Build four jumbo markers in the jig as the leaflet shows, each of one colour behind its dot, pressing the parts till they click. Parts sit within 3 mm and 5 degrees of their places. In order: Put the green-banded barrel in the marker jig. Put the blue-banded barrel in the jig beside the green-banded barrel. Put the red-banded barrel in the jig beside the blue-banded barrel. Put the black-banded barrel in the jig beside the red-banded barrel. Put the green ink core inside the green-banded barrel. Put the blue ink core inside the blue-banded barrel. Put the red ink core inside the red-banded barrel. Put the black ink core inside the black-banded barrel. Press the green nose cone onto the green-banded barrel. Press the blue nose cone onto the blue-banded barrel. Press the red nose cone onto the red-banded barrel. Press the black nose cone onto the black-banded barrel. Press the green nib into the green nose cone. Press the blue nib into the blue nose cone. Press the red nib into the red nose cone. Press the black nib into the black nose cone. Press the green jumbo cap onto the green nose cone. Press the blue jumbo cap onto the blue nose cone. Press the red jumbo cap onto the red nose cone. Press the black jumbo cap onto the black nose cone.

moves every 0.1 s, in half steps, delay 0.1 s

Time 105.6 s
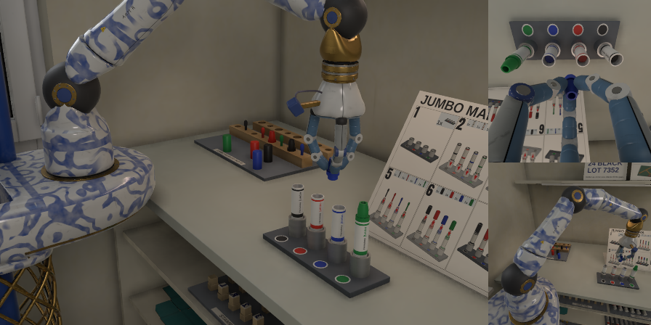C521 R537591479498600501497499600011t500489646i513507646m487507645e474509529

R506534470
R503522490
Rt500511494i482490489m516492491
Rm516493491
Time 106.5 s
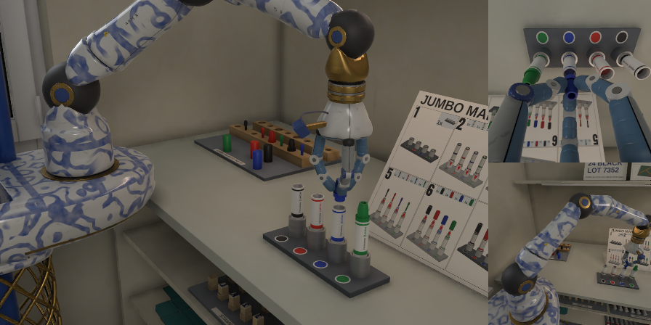C521 R538597472499600500497500600011t500488646i513508646m487507646e478514523

R501512498
R501512498
R500512500
R500514500
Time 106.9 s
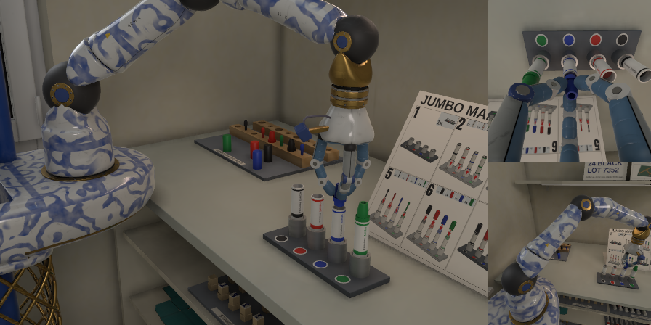C521 R538599472496600500497500600011t500488646i513508646m487507646e479516522

R500516500
R500516500
R500516500
R500516500t501512494i480490488m517492490
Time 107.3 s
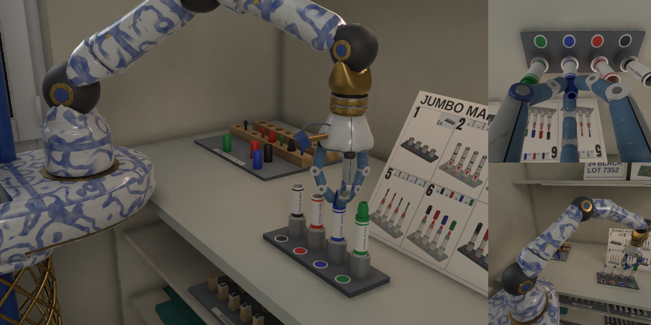C521 R538602472496600500497500600011t500488646i513507646m487507646e479517522

R500516500t501514493i478489486m520490488
Rt501516491i476488484m522489486
R499514502i475487483m523488485
hold
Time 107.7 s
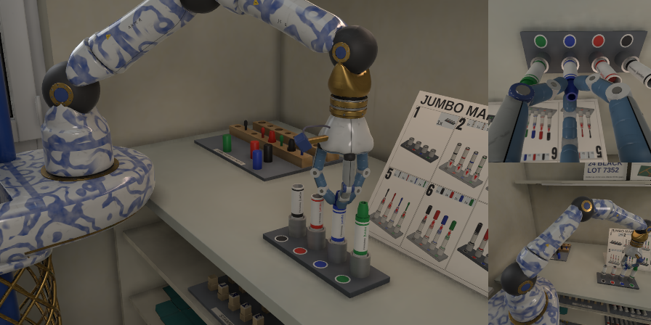C521 R538603472497600500497500600011t500489646i513507646m487508645e480517522

Rt500512494i481490489m517491490
R500510500t500504498i493497497m506497497
R500506500t500499500i500501500m499500500
R500502500t500499500i501500500m499501500
R500496500t500498500i501500500m499501500
